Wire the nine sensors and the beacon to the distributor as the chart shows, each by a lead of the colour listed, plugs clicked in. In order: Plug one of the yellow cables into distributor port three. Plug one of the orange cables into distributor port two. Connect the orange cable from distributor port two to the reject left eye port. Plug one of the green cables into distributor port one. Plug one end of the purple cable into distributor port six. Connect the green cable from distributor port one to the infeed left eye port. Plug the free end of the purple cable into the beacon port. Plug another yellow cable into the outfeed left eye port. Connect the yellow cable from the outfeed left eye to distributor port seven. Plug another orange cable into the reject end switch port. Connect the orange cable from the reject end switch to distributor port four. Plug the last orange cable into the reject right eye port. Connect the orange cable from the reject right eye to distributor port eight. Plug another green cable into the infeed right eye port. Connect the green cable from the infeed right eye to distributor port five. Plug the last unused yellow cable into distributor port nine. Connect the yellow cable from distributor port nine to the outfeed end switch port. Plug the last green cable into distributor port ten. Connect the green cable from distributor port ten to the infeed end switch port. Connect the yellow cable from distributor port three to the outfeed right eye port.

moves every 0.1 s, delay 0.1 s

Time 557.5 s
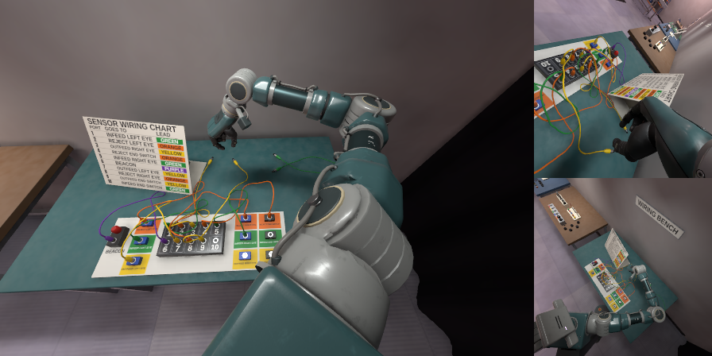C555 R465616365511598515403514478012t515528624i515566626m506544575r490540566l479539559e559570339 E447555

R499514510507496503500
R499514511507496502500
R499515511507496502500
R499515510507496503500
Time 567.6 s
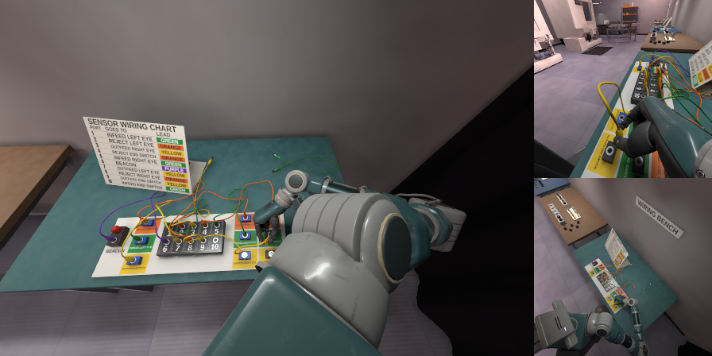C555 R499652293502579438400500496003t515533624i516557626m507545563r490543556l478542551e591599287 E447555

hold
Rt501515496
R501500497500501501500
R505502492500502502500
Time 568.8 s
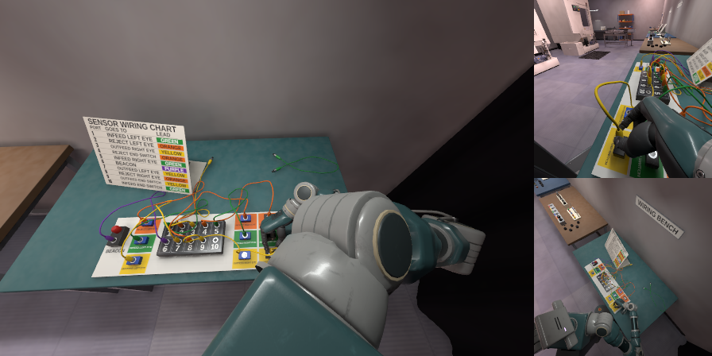C555 R503658287496579438400495500003t514533625i516557626m507545563r490543556l478542551e593599276 E447555

hold
hold
hold
R498502500501499497500
R497503500501497496500
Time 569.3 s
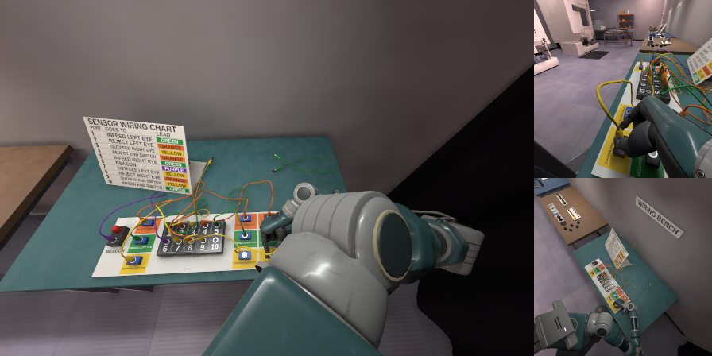C555 R503659287496579438400495500003t514533625i516557626m507545563r490543556l478542551e593599276 E447555

R497504500
R498505500500499499500t501515495
R499506499
R499506499
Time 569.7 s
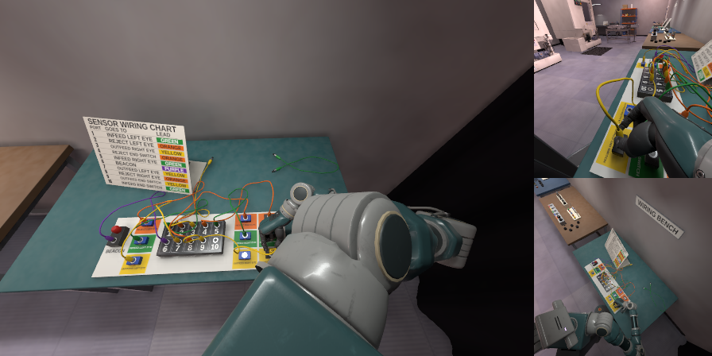C555 R503661287501579439400499497003t514533625i516557626m507545563r490543556l478542551e592600279 E447555

hold
Rt501517494i503483493
R499502500t501520493i504480492
Rt501522492i504478491
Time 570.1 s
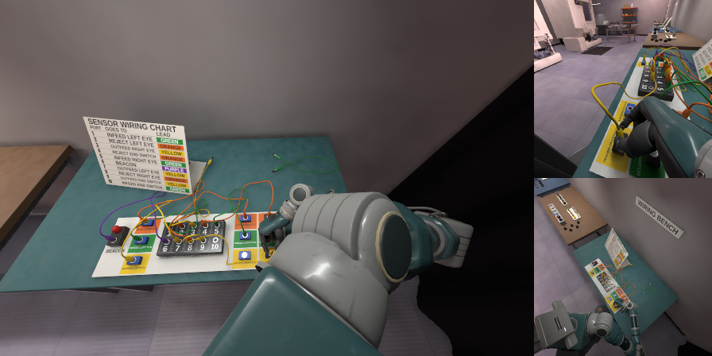C555 R503662287501579439400499497003t514533624i516557626m507545563r490543556l478542551e592600279 E447555

Rt502525490i503476489
Rt502527489i500474487
Rt504528488i504472486
Rt504527489
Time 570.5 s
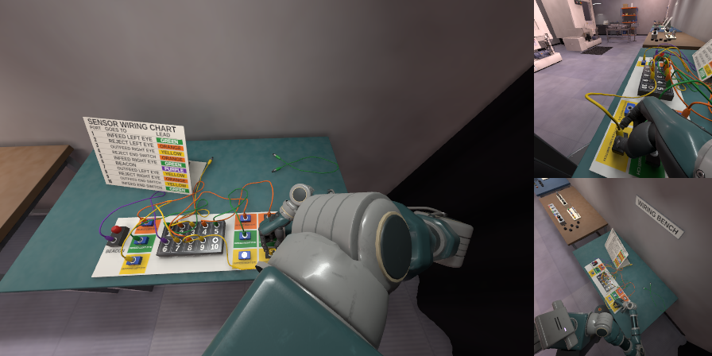C555 R503662287501579439400499497002t513534624i517557626m507545563r490543556l478542551e591601279 E447555

hold
hold
R499501499t505531486i506469484
Rt506533485i507467482
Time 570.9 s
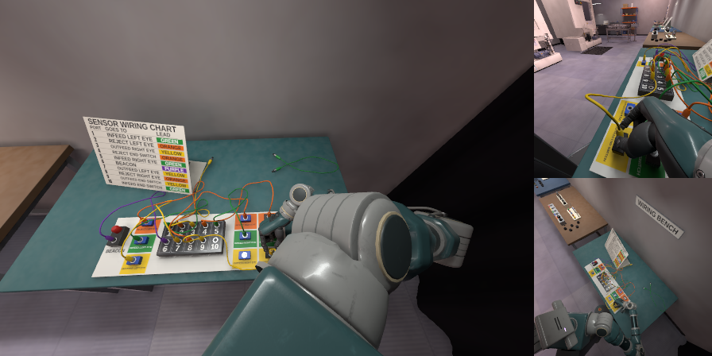C555 R503662287501579439400499497002t513534624i516557626m507545563r490543556l478542551e592601279 E447555

R499503499
R499505500i507466482
R499507500
R500508500
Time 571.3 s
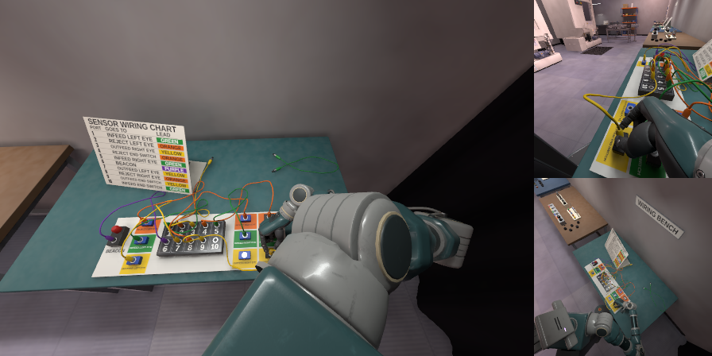C555 R503663287501579439400499497002t514534624i516557626m507545563r490543556l478542551e591601279 E447555

R500509499
R500509499
R500509499
R500510499
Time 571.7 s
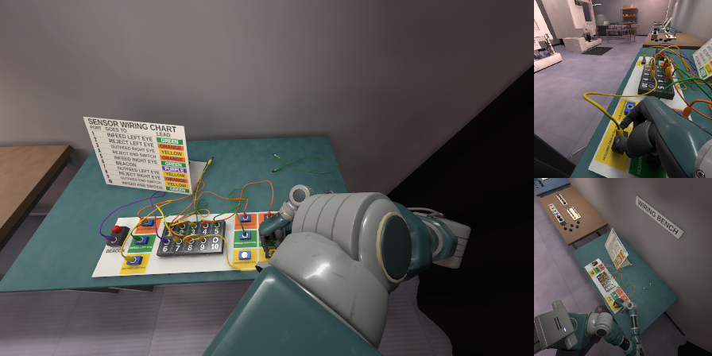C555 R503664287501579439400498497002t515534624i516556626m507545563r490543556l478542551e591601279 E447555

hold
hold
R500506498i507466481
R500503498
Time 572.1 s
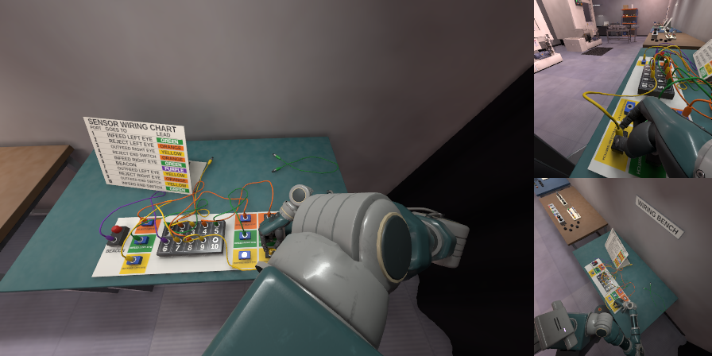C555 R503664288501579438400498497002t515534624i516556626m507545563r490543556l478542551e591602280 E447555

R499500498
R499498498
R499497499
R499497499t505530487i506468484
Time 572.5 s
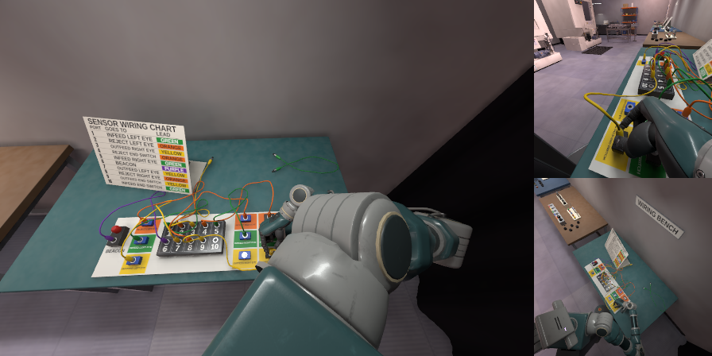C555 R503663287501579439400499497002t514534624i516556626m507545563r490543556l478542551e591601279 E447555

Rt506532485i507467482
Rt507534484i507466481
hold
hold
R498500500
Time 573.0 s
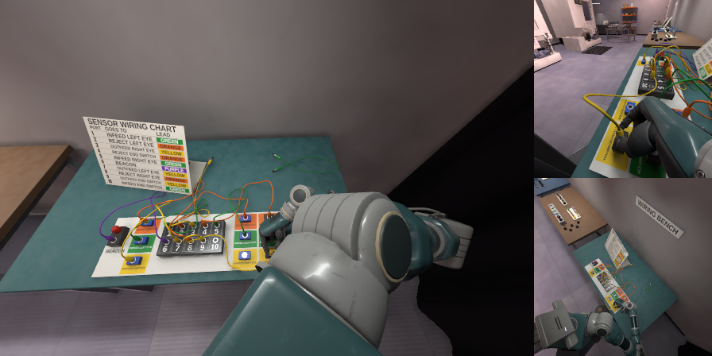C555 R503663287501579439400499497002t513534624i516557626m507545563r490543556l478542551e592601279 E447555

R498501500t505526489i505473487
R499500499t501509498i501491497
R499499499t499500500i500501500
Rt500499500i500501500
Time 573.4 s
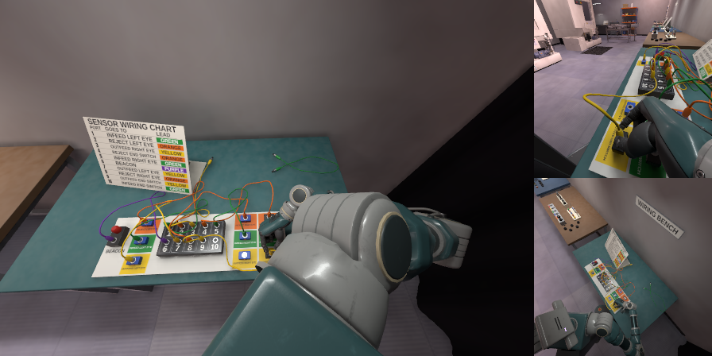C555 R503663287501579439400499497003t513533624i516557626m507545563r490543556l478542551e591601279 E447555

Rt500499500i500502500
Rt501499499i500502499
Rt501496499i499507499m500500502r500499501l500499501
Rt502494499i499508499m500501504r500499502
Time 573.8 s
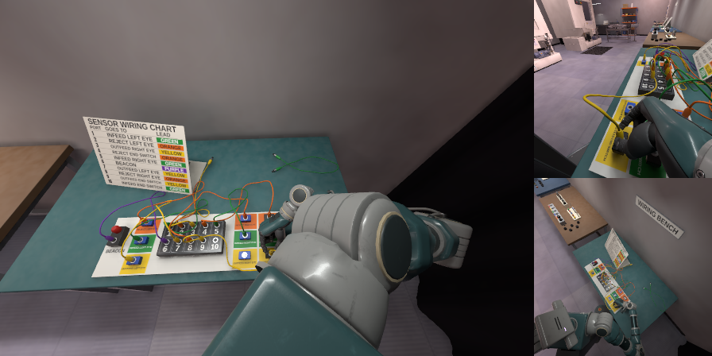C555 R503663287501579439400499497007t513530624i516559626m507545563r490543556l478542551e591601279 E447555

Rt501496500i499505500m500499506r500498506l501498505
R499498502t501500501m500497506r500499504l501499504
R499488511m500499506r501497505l501498504
R499476521m500500505r501498503l501499504
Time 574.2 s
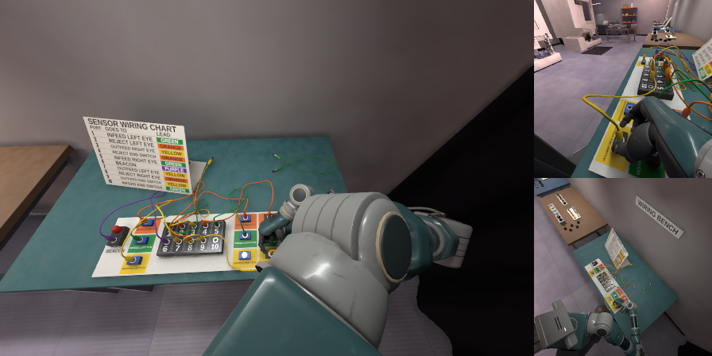C555 R503662288501579439400499497013t514526624i515566626m507543570r490541561l478540555e591601279 E447555

R501464531503499500500m500500502r500499503l500500504
R504456537505498500500t500501500m499500502
R507453539508497500500r500500502
R509453539511496500500r500501502e499496512
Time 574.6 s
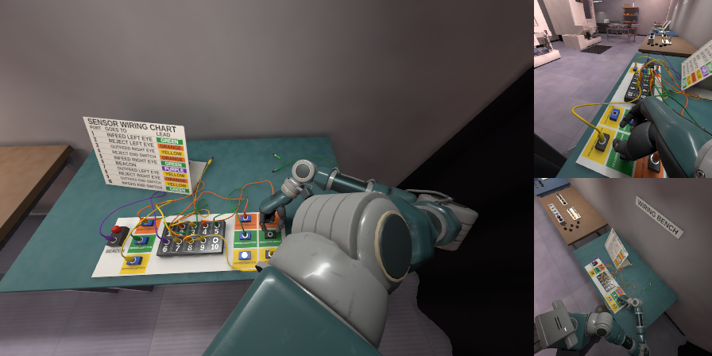C555 R504646302502582443400499495011t515528625i515566626m506543573r490539564l478539559e593596287 E447555

R510457542514494500500e496501512
R511461545517492501500
R511469550520490502500
R511478553522489503500
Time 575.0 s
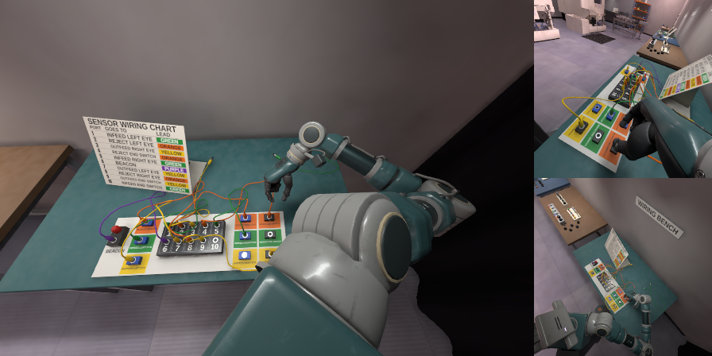C555 R509628323505593465401499485011t515528625i515566626m506543574r490540566l478539559e592593293 E447555

R511485555523487505500
R511489556524486506500
R511491556524486507500e494498514
R510494555524487509500e494499512
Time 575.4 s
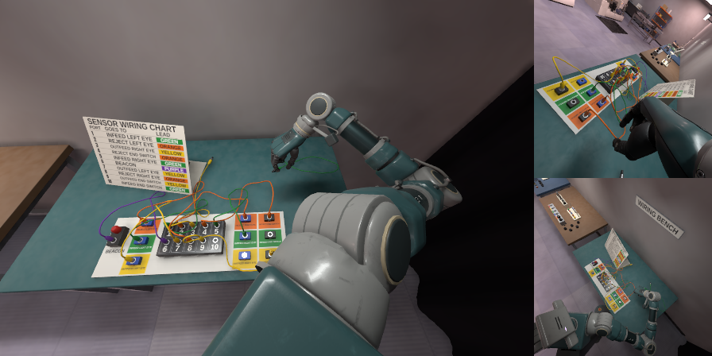C555 R514622349500600499406499466011t515528625i515566626m506543574r490540566l478539559e589591301 E447555

R508501555524487511500
R506510555523486511500
R503519555523486512500
R501526554522487513500
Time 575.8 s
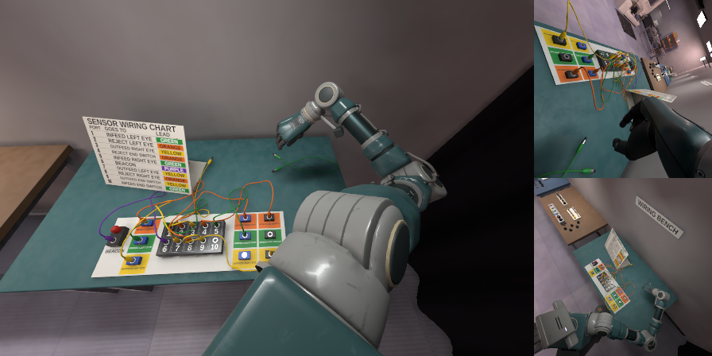C555 R517624375480593531415499447011t515528625i515566626m506543574r490540566l478539559e585592306 E447555

R500530551520488514500
R499532547519488514500
R499533538516491513500
R499533526512494510500
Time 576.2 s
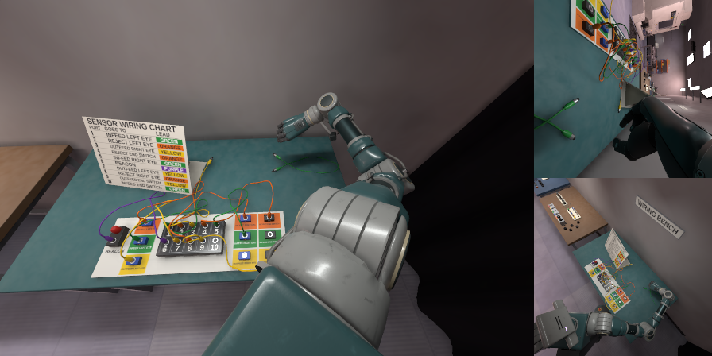C555 R516636398454574549426500432011t515528625i515566626m506543574r490540566l478539559e575599313 E447555

R499530512508496507500
R499525502504498504500
R500514498502500501500
R500504498
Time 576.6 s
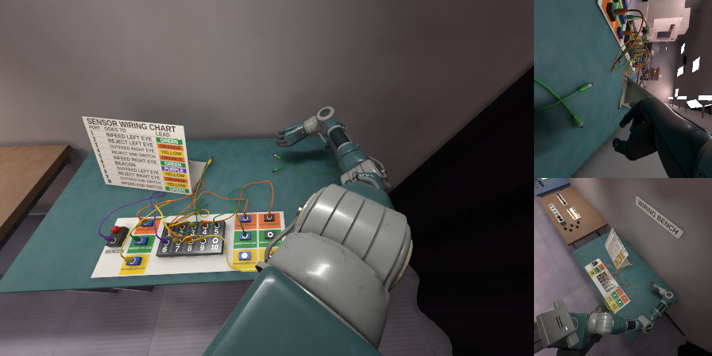C555 R516648403445564553430500429011t515528625i515566626m506543574r490540566l478539559e566604317 E447555

hold
hold
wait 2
R501498497
hold
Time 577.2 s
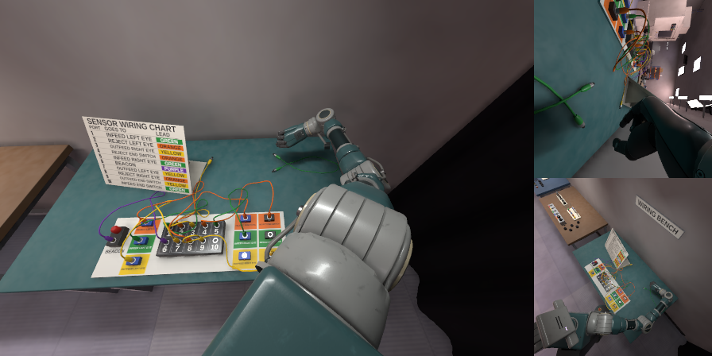C555 R516648403446564554430500429011t515528625i515566626m506543574r490540566l478539559e566604317 E447555

hold
R500499498
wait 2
R500504498e500501503
R500512498e500510503
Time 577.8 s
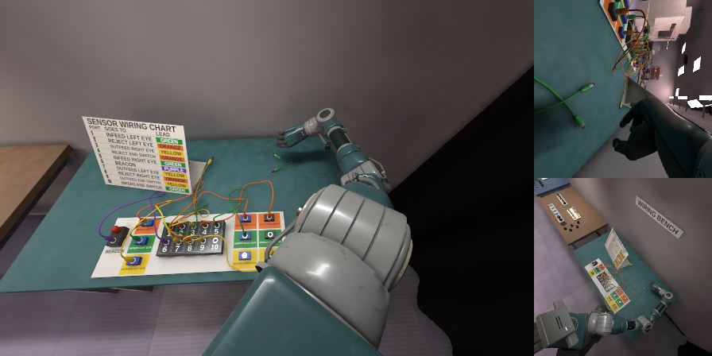C555 R516648403446564554430500429011t515528625i515566626m506543574r490540566l478539559e566604317 E447555

R500520498e498519503
R500524499e497522503
R500525499e496522503
R500522498e497521502
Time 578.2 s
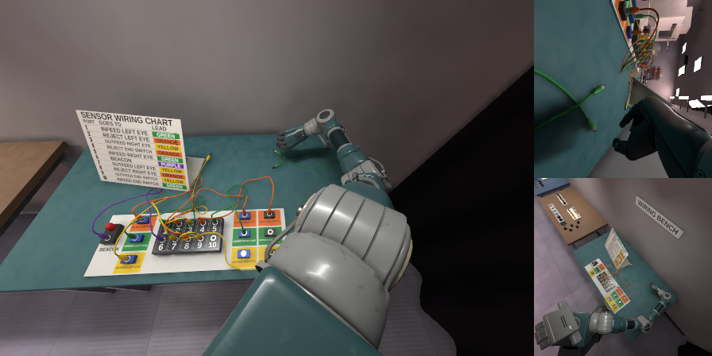C555 R516649403446564554430500429011t515528625i515566626m506543574r490540566l478539559e566603317 E447555

R500517497e499519502
R500509498e501514502
hold
hold
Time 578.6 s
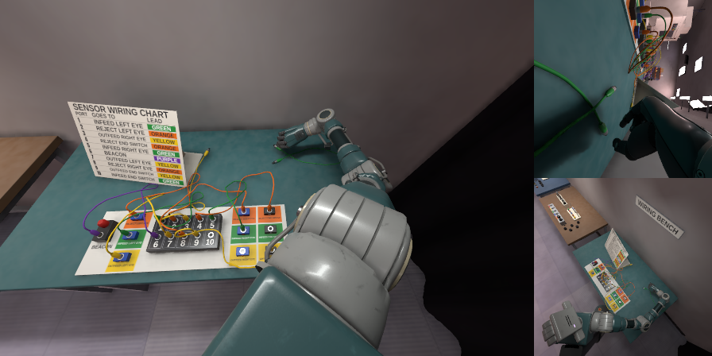C555 R516648403446564554430500429011t515528625i515566626m506543574r490540566l478539559e567603317 E447555

hold
hold
R500502498500500501500
R500512498498498503500t500495500i500505500
